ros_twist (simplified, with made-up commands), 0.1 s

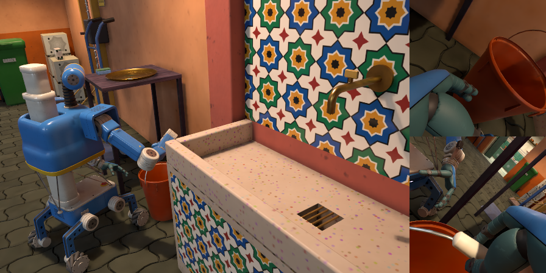R 419 -258 451, 1 16 -99, 6 99 16, 1, tips 13 35 123, 21 53 125, 4 50 124. L 261 -49 343, -19 -93 -31, -90 4 43, 96, tips 15 12 123, 21 -106 124, 4 -106 125. Base. Camera -940 -1659 1393, 74 55 -39, 57 -82 -5

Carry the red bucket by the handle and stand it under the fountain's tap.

right_twist: {linear: {x: 0.000, y: 0.000, z: 0.000}, angular: {x: 0.00, y: 0.00, z: 0.00}}
right_gripper: {position: 0.000}
right_thumb: {thumb_x: 0.000, thumb_y: 0.000, thumb_z: 0.000}
right_index: {index_x: 0.000, index_y: 0.000, index_z: 0.000}
right_middle: {middle_x: 0.000, middle_y: 0.000, middle_z: 0.000}
left_twist: {linear: {x: 0.000, y: 0.000, z: 0.000}, angular: {x: 0.00, y: 0.00, z: 0.00}}
left_gripper: {position: 0.096}
left_thumb: {thumb_x: 0.000, thumb_y: 0.000, thumb_z: 0.000}
left_index: {index_x: 0.000, index_y: 0.000, index_z: 0.000}
left_middle: {middle_x: 0.000, middle_y: 0.000, middle_z: 0.000}
cmd_vel: {linear: {x: 0.000, y: 0.000}, angular: {z: 0.00}}
